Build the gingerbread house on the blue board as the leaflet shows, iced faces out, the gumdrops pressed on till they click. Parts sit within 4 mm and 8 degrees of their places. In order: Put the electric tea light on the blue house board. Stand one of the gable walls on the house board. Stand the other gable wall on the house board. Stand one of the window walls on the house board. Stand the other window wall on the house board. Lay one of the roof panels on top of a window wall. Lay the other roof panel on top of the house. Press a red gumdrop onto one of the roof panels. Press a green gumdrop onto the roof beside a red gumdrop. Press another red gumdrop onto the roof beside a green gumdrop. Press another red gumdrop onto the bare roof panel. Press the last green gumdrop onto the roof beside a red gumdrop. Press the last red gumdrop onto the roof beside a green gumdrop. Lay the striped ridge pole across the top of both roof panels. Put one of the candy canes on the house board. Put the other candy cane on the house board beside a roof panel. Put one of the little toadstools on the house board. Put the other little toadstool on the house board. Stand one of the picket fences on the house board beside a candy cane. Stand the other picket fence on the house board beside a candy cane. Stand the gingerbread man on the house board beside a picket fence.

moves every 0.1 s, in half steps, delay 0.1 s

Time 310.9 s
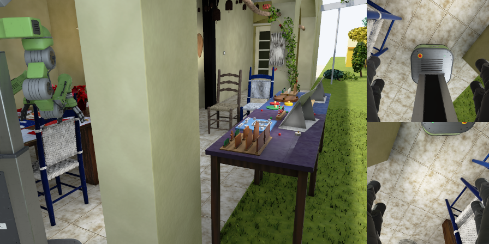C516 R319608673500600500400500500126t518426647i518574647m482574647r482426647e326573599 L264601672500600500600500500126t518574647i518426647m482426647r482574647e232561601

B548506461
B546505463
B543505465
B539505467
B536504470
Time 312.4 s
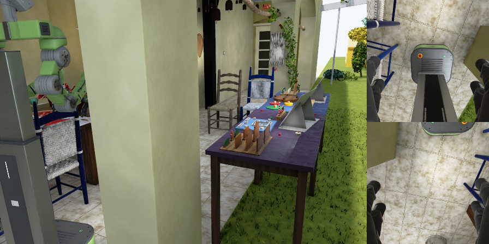C516 R342609705500600500403500526126t518426647i518574647m482574647r482426647e330573633 L288601717500600500597500474126t518574647i518426647m482426647r482574647e240561661

hold
hold
hold
hold
B501500500
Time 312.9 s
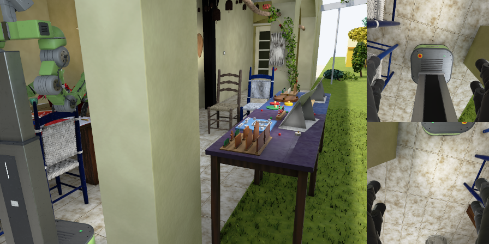C516 R342608704500600500403500526126t518426647i518574647m482574647r482426647e330573633 L288601717500600500597500474126t518574647i518426647m482426647r482574647e240561661

B504500498
B508500496
B512500494
B516500493
B521500491
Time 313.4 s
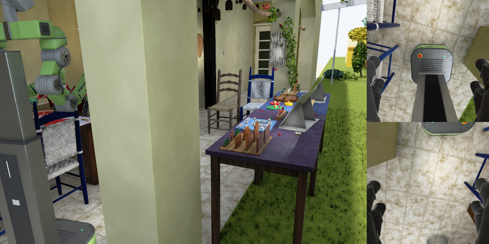C516 R344608706500600500404500527126t518426647i518574647m482574647r482426647e330573635 L290601720500600500596500473126t518574647i518426647m482426647r482574647e241561664

B525500489
B529500487
B533499485
B537499483
B540499481
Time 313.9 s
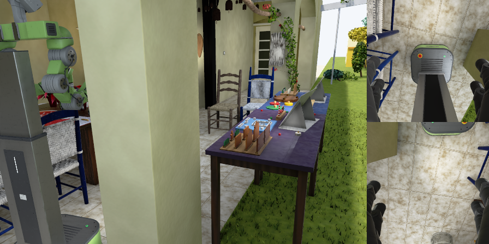C516 R350608716500600500405500530126t518426647i518574647m482574647r482426647e335573646 L297601731500600500595500470126t518574647i518426647m482426647r482574647e247561678

B543499480
B546499479
B550499477
B553499475
B555499474
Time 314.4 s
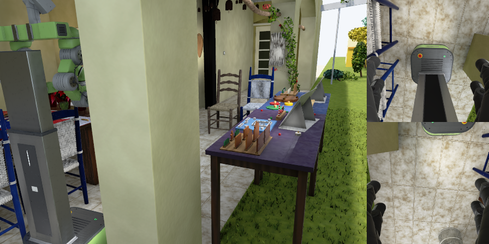C516 R364608732500600500407500537126t518426647i518574647m482574647r482426647e343573663 L312601751500600500593500463126t518574647i518426647m482426647r482574647e258561702

B557499474
B560499473
B562499472
B564498471
B565498470
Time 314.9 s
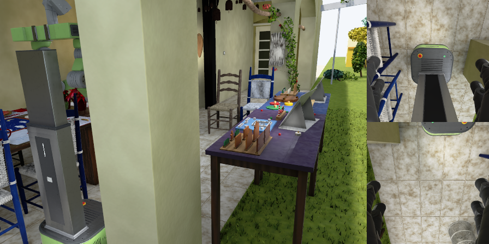C516 R385608754500600500412500547126t518426647i518574647m482574647r482426647e356573685 L336601779500600500588500453126t518574647i518426647m482426647r482574647e275561732

B565498470
B566499469
B566498469
B567498469
B567498470
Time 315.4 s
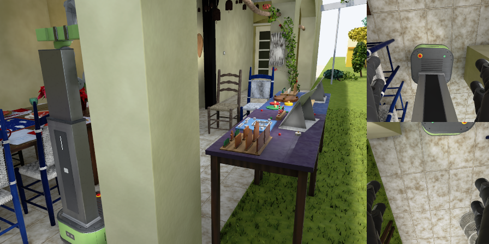C516 R410608773500600500417500557126t518426647i518574647m482574647r482426647e373573708 L363601804500600500583500443126t518574647i518426647m482426647r482574647e297561764

B566499470
B566498470
B565498470
B564498470
B562499471
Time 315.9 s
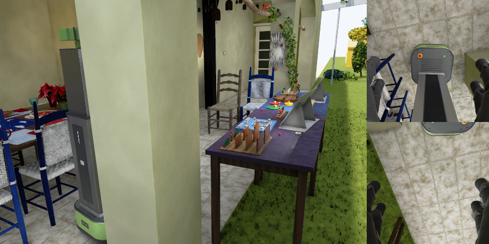C516 R436608791500600500424500565126t518426647i518574647m482574647r482426647e392573730 L393601826500600500576500435126t518574647i518426647m482426647r482574647e323561793

B561499472
B559499473
B557498474
B554499475
B552499476
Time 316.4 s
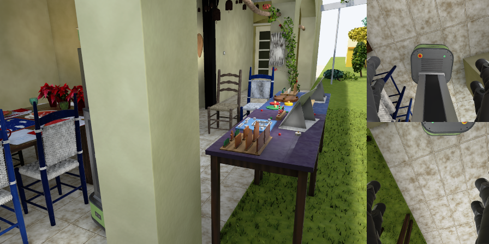C516 R462608803500600500431500572126t518426647i518574647m482574647r482426647e412573747 L422601842500600500569500428126t518574647i518426647m482426647r482574647e350561817

B548499478
B545499479
B542499481
B539500482
B535500484
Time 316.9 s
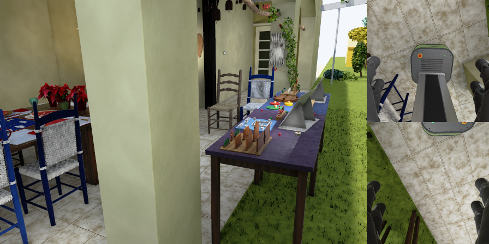C516 R482608811500600500437500577126t518426647i518574647m482574647r482426647e429573759 L446601853500600500563500423126t518574647i518426647m482426647r482574647e372561834

B532500485
B528499488
B523500490
B519500491
B515500493
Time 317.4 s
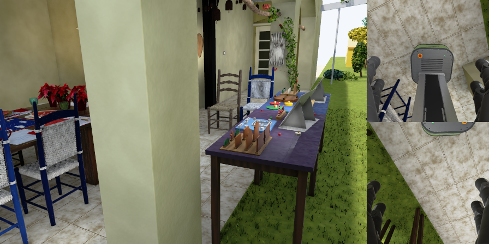C516 R494609815500600500440500580126t518426647i518574647m482574647r482426647e440573767 L460601859500600500560500420126t518574647i518426647m482426647r482574647e387561844

B511500495
B506500497
B503499498
B504498497
B509496494
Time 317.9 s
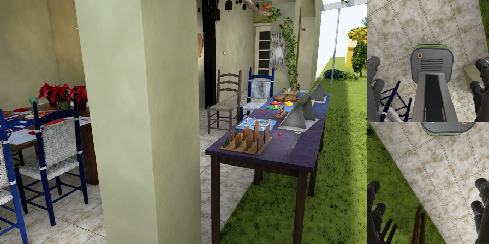C516 R498608816500600500441500581126t518426647i518574647m482574647r482426647e444573769 L465601860500600500559500419126t518574647i518426647m482426647r482574647e392561847

B516493490
B523490486
B529487482
B534485478
B539482474
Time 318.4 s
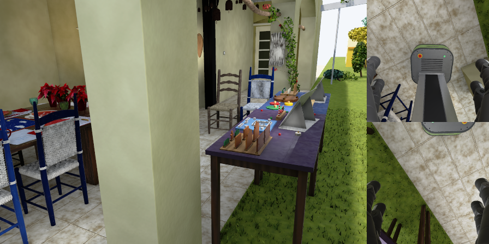C516 R510608814500600500445500584126t518426647i518574647m482574647r482426647e452573769 L479601859500600500555500416126t518574647i518426647m482426647r482574647e404561849

B544480471
B548478469
B552476466
B556474464
B559472462
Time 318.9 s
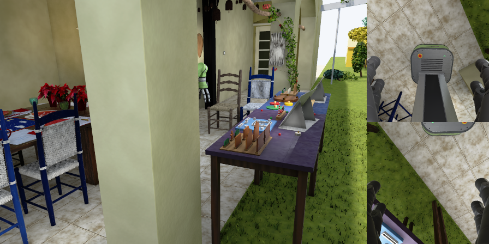C516 R538608805500600500455500589126t518426647i518574647m482574647r482426647e474573767 L512601854500600500545500411126t518574647i518426647m482426647r482574647e435561852

B560472461
B562471459
B563471459
B563470459
B563470459
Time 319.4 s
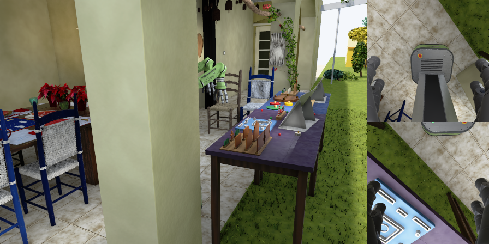C516 R574608790500600500468500595126t518426647i518574647m482574647r482426647e504573761 L554601842500600500532500405126t518574647i518426647m482426647r482574647e477561851

B562471459
B560472461
B557473462
B555474464
B551476466
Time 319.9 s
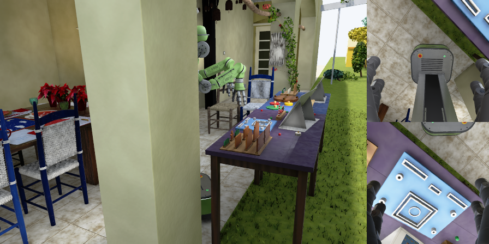C516 R605609769500600500482500598126t518426647i518574647m482574647r482426647e533573751 L594601824500600500518500402126t518574647i518426647m482426647r482574647e519561844

B547478469
B543480472
B539483475
B533485479
B527488482
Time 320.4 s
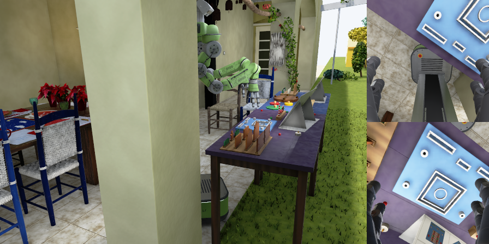C516 R626609751500600500492500600126t518426647i518574647m482574647r482426647e553573741 L621601807500600500508500400126t518574647i518426647m482426647r482574647e549561834

B521490486
B515494490
B509496495
hold
hold
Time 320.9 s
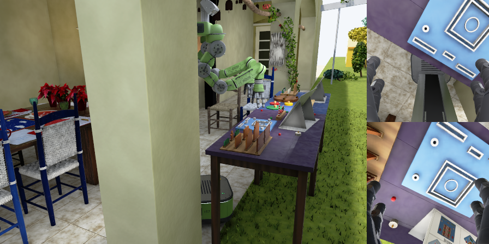C516 R632608746500600500496500600126t518426647i518574647m482574647r482426647e561573736 L629600801500600500504500400126t518574647i518426647m482426647r482574647e561561830

hold
hold
hold
hold
hold
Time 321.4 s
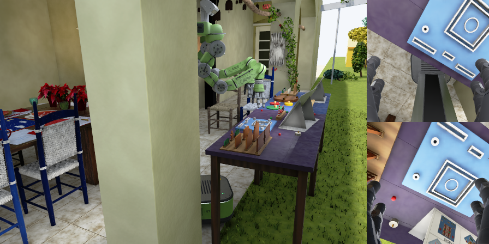C516 R633608745500600500496500600126t518426647i518574647m482574647r482426647e562573736 L629601800500600500504500400126t518574647i518426647m482426647r482574647e562561829

hold
hold
R502504498 L502504496
R502512498e498510500 L502512498e496512502
R502528498e498526500 L502526498e496526502
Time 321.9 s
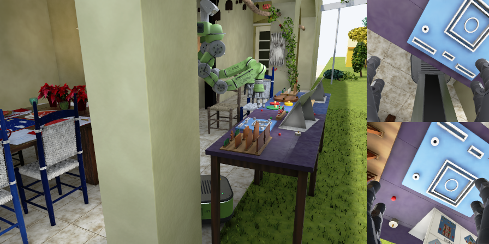C516 R633608745500600500496500600126t518426647i518574647m482574647r482426647e562573736 L629601800500600500504500400126t518574647i518426647m482426647r482574647e562561829

R502544498e498540500 L504542498e496540502
R502554498e496548500 L504552498e496548502
R502560498e496554500 L502560498e494554504
R502556498e498552500 L502556498e494552504
R502548498e498548500 L502548498e496548502
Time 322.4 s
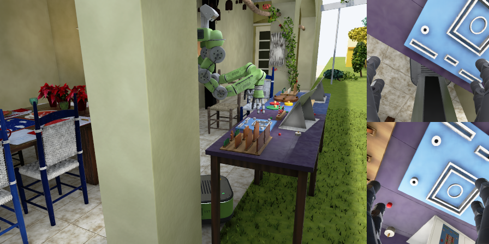C516 R633621745500600500496500600126t518426647i518574647m482574647r482426647e562583736 L629613800500600500504500400126t518574647i518426647m482426647r482574647e562571829

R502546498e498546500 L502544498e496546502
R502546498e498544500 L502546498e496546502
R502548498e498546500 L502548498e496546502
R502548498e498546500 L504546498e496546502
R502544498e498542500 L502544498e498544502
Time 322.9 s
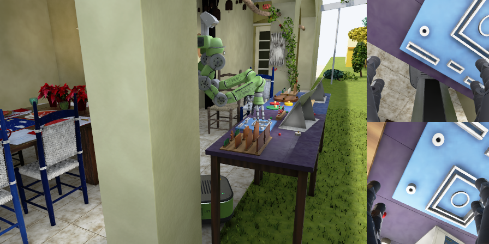C516 R633631745500600500496500600126t518426647i518574647m482574647r482426647e562595736 L629624800500600500504500400126t518574647i518426647m482426647r482574647e562583829

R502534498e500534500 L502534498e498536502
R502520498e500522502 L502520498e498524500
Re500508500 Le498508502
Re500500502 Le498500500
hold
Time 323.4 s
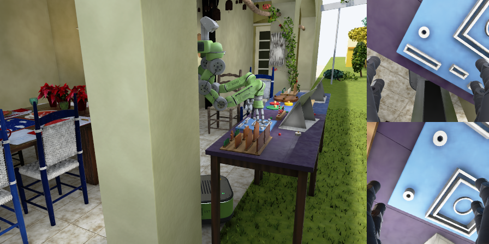C516 R633638745500600500496500600126t518426647i518574647m482574647r482426647e562603736 L629630800500600500504500400126t518574647i518426647m482426647r482574647e562591829

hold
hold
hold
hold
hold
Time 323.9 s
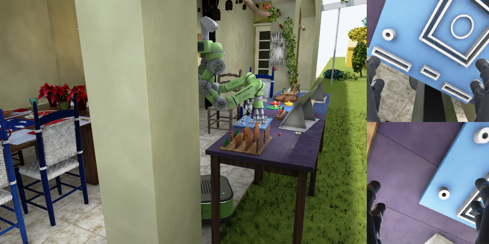C516 R633638745500600500496500600126t518426647i518574647m482574647r482426647e562603736 L629631800500600500504500400126t518574647i518426647m482426647r482574647e562591829

R522502492496502506500t500505500i500495500m500495500r500505500 L510500506500486500500
R544502485494504510500t500511500i500489500m500489500r500511500 L522500514500468500500
R575502476490504516500t500512500i500489500m500489500r500511500 L535500527500446500500
R593502468488502518500t500510500i500489500m500489500r500511500 L543500535500432500500
R603500460490500514500t500507500i500489500m500489500r500511500 L547498539500422500500
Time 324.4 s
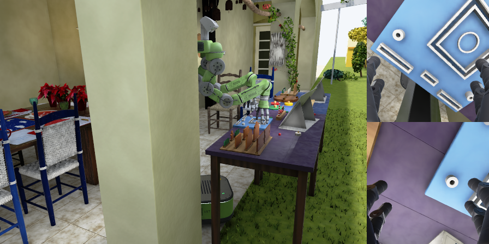C516 R643638742491599494498506600109t518438647i518563647m482563647r482437647e573599737 L634630805500600500531500405126t518574647i518426647m482426647r482574647e565591829

R603500454494496506500t500505500i500489500m500489500r500511500 L547498541500420500500e530498503
R599500446500490496500t500505500i500489500m500489500r500511500 L545498539502420500500e530490505
R595500442508484488500t500506500i500489500m500489500r500511500 L545496539502420500500
R591502436516478478500t500507500i500489500m500489500r500511500e534508485 L545496539500420500500e532490507
R590502432519474470500t500508500i500489500m500489500r500511500e514498480 L547496541500420500500e532486509
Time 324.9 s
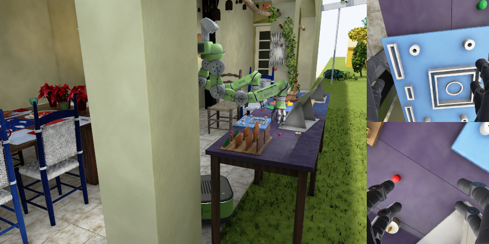C516 R668638729490599494490505599084t518447647i518547647m482547647r482453647e598594735 L645629816500600500586500449126t518574647i518426647m482426647r482574647e573591829

R588506430519474470500t500508500i500489500m500489500r500511500e504496478 L547498541500420500500e534484509
R588508428512478478500t500509500i500488500m500488500r500512500 L547500541502420500500
R586514428502484496500t500509500i500494500m500494500r500506500 L547498539502420500500
R579522434494490508500t500509500i500494500m500494500r500506500e583422472 L549498541502420500500e538492511
R555534455494496508500t500512500i500496500m500496500 L549498541500420498500e536490513
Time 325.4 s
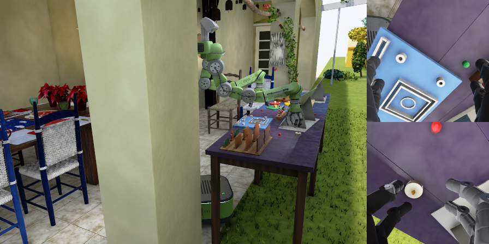C516 R690640712503600503472498596057t518460647i518533647m482533647r482467647e611588725 L657628827499600500598501518126t518574647i518426647m482426647r482574647e583589831

R529538477496498504500t500504499i500492498m500492498r500508498e530472493 L547498541500420498500e540496515
R506534492t500515497i500476493m500476493r500524493e506500500 L543500541500418500500e544508515
Rt500503500i500500499m500500499r500501500 L545492539502420500500
R500506498t500510498i500492498m500492498r500508498 L545498541502420500500e540492517
Rt500497501i500512503m500512503r500488503 L547498539500420498500
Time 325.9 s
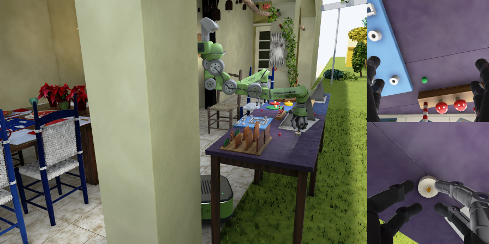C516 R695645708499600500470499595027t518474645i518517643m482517643r482483644e620579722 L667628837499600500567501575126t518574647i518426647m482426647r482574647e595587834

L547498541500420498500
L545498537502424498500
L535498531502440500500
L526498521500458500500
L514498510500476498500
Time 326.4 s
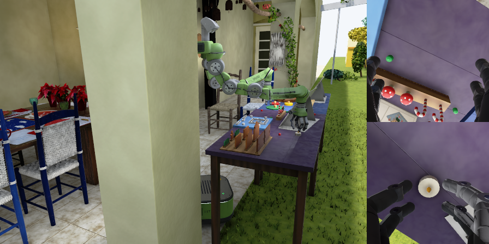C516 R695646708500600500470500596041t518472646i518528646m482528646r482472646e620579722 L679627848499600500503500600126t518574647i518426647m482426647r482574647e605585839

hold
hold
hold
hold
hold
R504504498 L502502498
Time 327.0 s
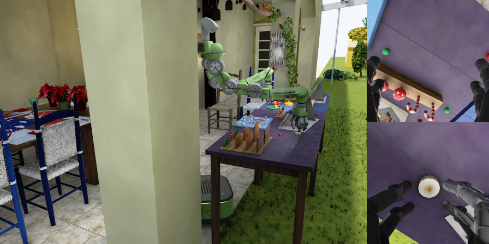C516 R695645708500600500470500596041t518471646i518528646m482528646r482471646e620579722 L680626848500600500496500600126t518574647i518426647m482426647r482574647e607586840

R504506496 L502502496
L502502496
hold
hold
R502518502t500502500i500498500m500498500r500503500
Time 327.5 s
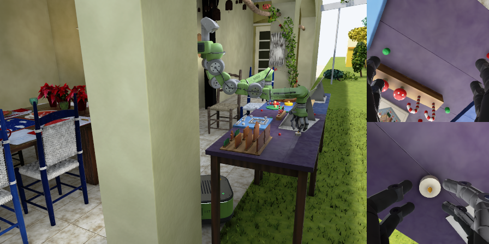C516 R695646708500600500470500596041t518471646i518528646m482528646r482471646e621579722 L680627848500600500496500600126t518574647i518426647m482426647r482574647e607586839

R502536504t500504500i500496500m500496500r500505500
R502544504t500504500
R502538500t500504500i500496500m500496500r500505500
R502524500t500504500i500496500m500496500r500505500
Rt500504500i500496500m500496500r500505500
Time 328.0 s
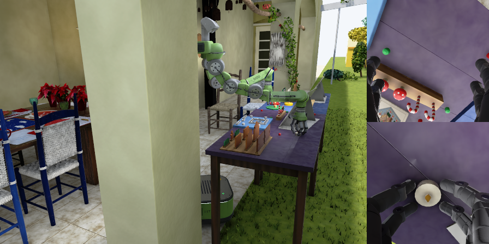C516 R695654709499600500470499595032t518476646i518524646m482524646r482477646e621581722 L680627848500600500496500600126t518574647i518426647m482426647r482574647e607586839

R502502498498500498500t500504500i500496500m500496500r500505500
Rt500504500i500496500m500496500r500505500
R500504498500500500500t500504500i500496500m500496500r500505500
Rt500504500i500496500m500496500r500505500
Rt500499500i500501500m500496500r500501500
Rt500501499i500497499m500498499r500503499
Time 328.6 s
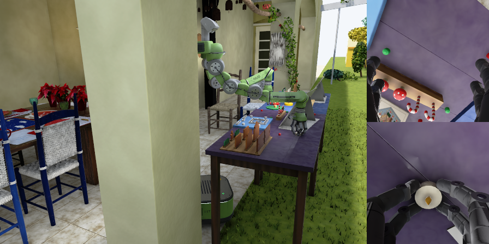C516 R696654709500600500470500596023t518482647i518520647m482518647r482484647e621582722 L680627848500600500496500600126t518574647i518426647m482426647r482574647e607586839

Rt500505498i500492497m500493497r500508497
Rt500507498i500490497m500492497r500510496
R502498498
R502482498
R500460500
R496432506i500491497
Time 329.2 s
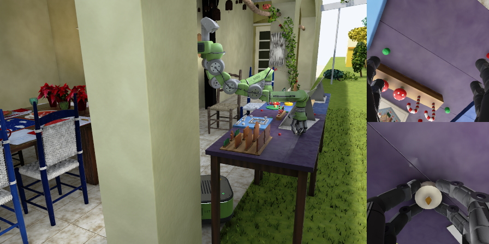C516 R696652708500600500470500596019t519483646i518518646m482517646r482486646e621582722 L680627848500600500496500600126t518574647i518426647m482426647r482574647e607586839

R494410512500498500500t500506498i500490497m500492498
R492398516i500489496m500491497r500510496
R488396520500496502500t500508497i500488496m500490496r500511496
R477404536502494502500i500487496m500490496r500512496
R467420553502494502500
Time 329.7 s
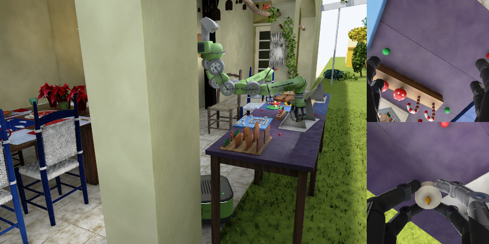C516 R693628713501600499468501595019t519484646i518518646m482516645r482486646e617576724 L680627848500600500496500600126t518574647i518426647m482426647r482574647e607586839

R452452573500492504500r500511496
R444484585500490504500
R442514591500490504500
R444530591502492502500
R444540589502492502500
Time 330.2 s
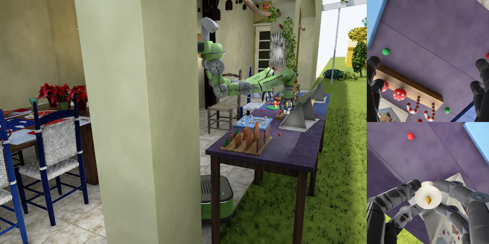C516 R680620733501600499461501592018t519484646i518518646m482516645r482486646e606576733 L680627848500600500496500600126t518574647i518426647m482426647r482574647e607586839

R442542587502490502500
R442544587500490502500
R444544587500492502500
R446542587502492502500
R444540587502492502500
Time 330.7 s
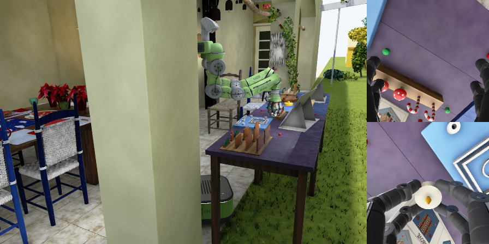C516 R665631756501600499455501589018t519484646i518518646m482516645r482486646e592586741 L680627848500600500496500600126t518574647i518426647m482426647r482574647e607586839

R444538587502490502500i500489496m500492498r500510497
R444538587502490502500t499506498i500490496m500494498r500508497
R446538585502492502500t499507498i500489496m500492498r500510497
R448540579502492502500t499508497i500488496m500491497r500510496e474518517
R465542553r500511496
